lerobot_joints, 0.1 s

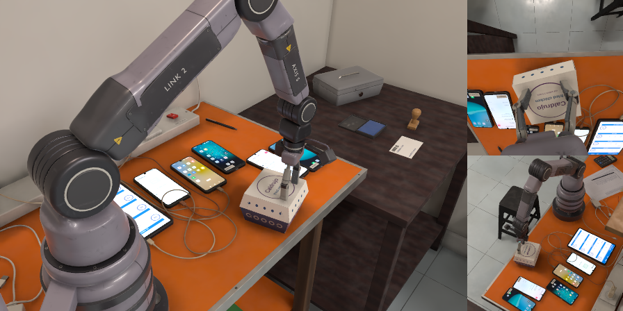R joints -37 53 103 0 24 68, 359 269 93, 0 0 -100, -52 -85 0, 55. Camera 187 -478 684, 5 83 -56, 100 -6 0
{"j1.pos": -36.9, "j2.pos": 52.5, "j3.pos": 103.0, "j4.pos": -0.2, "j5.pos": 24.3, "j6.pos": 68.4, "grip.pos": 60}

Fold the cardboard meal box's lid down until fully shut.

{"j1.pos": -36.9, "j2.pos": 52.5, "j3.pos": 103.0, "j4.pos": -0.2, "j5.pos": 24.3, "j6.pos": 68.4, "grip.pos": 87}
